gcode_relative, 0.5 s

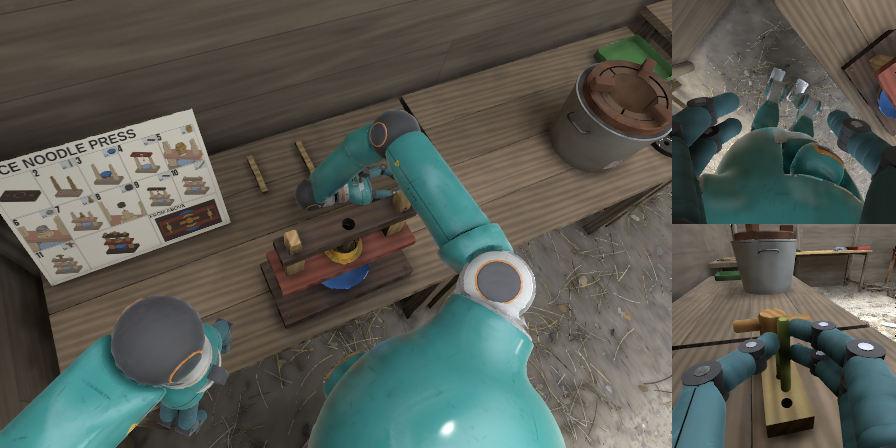R 377 -468 100, -54 -84 -5, -84 54 3, 5, tips 0 -11 145, 12 11 147, -12 11 147. L 291 148 402, 0 1 -100, 39 -92 -1, 71, tips 0 45 146, 12 -43 147, -12 -43 147. Base. Camera 156 127 1020, 25 -38 -89, -73 -68 9

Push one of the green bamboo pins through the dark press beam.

T1 G91 G1 X34.0 Y31.2 Z89.0 A40.9 B5.7 C21.6 S0.0
T2 G91 G1 X0.0 Y0.0 Z0.0 A0.0 B0.0 C0.0 S71.0
